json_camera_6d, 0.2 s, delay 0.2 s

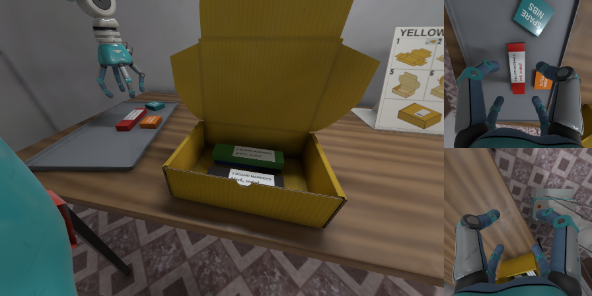R 363 55 89, 0 81 58, -99 7 -9, 79, tips 0 -46 123, 46 0 123, 0 46 123, -46 0 123. L -306 -183 493, 0 81 58, 72 -40 56, 79, tips 0 46 123, 46 0 123, 0 -46 123, -46 0 123. Base. Head 40 36. Camera 1021, 0 -81 -59
{"right": {"position": [0.363, 0.055, 0.089], "rotation": [0.109, 0.577, -0.810, -0.994, 0.067, -0.086], "gripper": 0.079, "thumb": [0.000, -0.046, 0.123], "index": [0.046, 0.000, 0.123], "middle": [0.000, 0.046, 0.123], "ring": [-0.046, 0.000, 0.123]}, "left": {"position": [-0.306, -0.183, 0.493], "rotation": [-0.691, -0.422, 0.587, 0.723, -0.399, 0.564], "gripper": 0.079, "thumb": [0.000, 0.046, 0.123], "index": [0.046, 0.000, 0.123], "middle": [0.000, -0.046, 0.123], "ring": [-0.046, 0.000, 0.123]}, "base": [0.000, 0.000, 0.000], "head": [0.693, 0.624]}

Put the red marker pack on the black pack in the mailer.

{"right": {"position": [0.363, 0.055, 0.089], "rotation": [0.109, 0.577, -0.810, -0.994, 0.067, -0.086], "gripper": 0.080, "thumb": [0.000, -0.047, 0.123], "index": [0.047, 0.000, 0.123], "middle": [0.000, 0.046, 0.123], "ring": [-0.046, 0.000, 0.123]}, "left": {"position": [-0.307, -0.164, 0.506], "rotation": [-0.718, -0.407, 0.564, 0.696, -0.415, 0.587], "gripper": 0.080, "thumb": [0.000, 0.046, 0.123], "index": [0.046, 0.000, 0.123], "middle": [0.000, -0.047, 0.123], "ring": [-0.046, 0.000, 0.123]}, "base": [0.000, 0.000, 0.001], "head": [0.691, 0.624]}
